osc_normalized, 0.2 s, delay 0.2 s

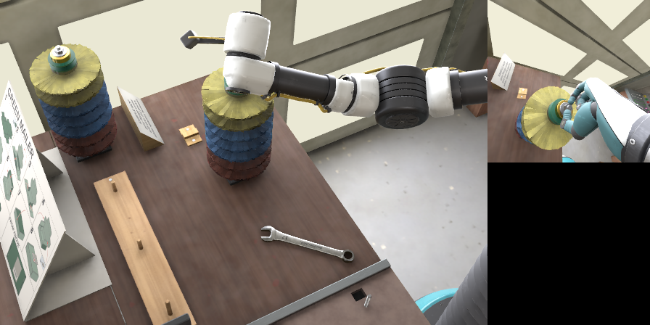R 476 -614 325, 0 0 -100, -44 -90 0, 5, tips 18 32 106, 18 60 109, 7 44 64, -10 41 57, -21 40 52. Base. Camera 865 201 1242, -26 -53 -81, -90 44 0

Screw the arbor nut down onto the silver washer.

[0.001, -0.002, 0.000, -0.003, -0.002, 0.162, 0.88, 0.001, -0.053, 0.022, -0.009, 0.063, 0.028, 0.000, 0.000, 0.000, 0.005, -0.006, 0.000, 0.000, 0.000, 0.000, 0.000, 0.000, 0.000]
